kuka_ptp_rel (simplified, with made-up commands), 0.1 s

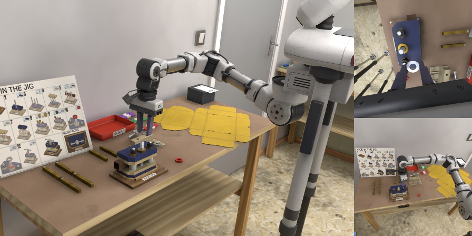R joints 16 104 -84 100 -75 93 -3, 648 293 977, 0 0 -100, 100 -4 0, 30. Torso joints 601. Base. Camera -56 1377 1547, 44 -82 -37, -86 -50 9

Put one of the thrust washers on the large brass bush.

PTP_REL {A1 -1.30, A2 -0.04, A3 -0.20, A4 -0.32, A5 -0.07, A6 -0.21, A7 0.45}
GRIP(0.0)
